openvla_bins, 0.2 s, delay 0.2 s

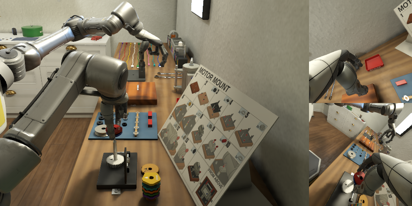R -119 75 818, -2 91 42, 2 -42 91, 41, tips 14 21 134, 26 77 135, 6 79 135, -11 47 60. L -7 -166 1208, 1 92 40, -98 9 -18, 63, tips 12 -11 134, 26 -90 135, 7 -91 135, -11 -43 71. Base. Camera 536, 2 -92 -40

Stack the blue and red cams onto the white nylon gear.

128 130 130 128 132 130 63 128 129 128 127 127 128 128 127 127 128 128 128 128 128 128 128 128 128 156 128 128 128 128 128 128 128 128 128 128 128 128 128 128 128
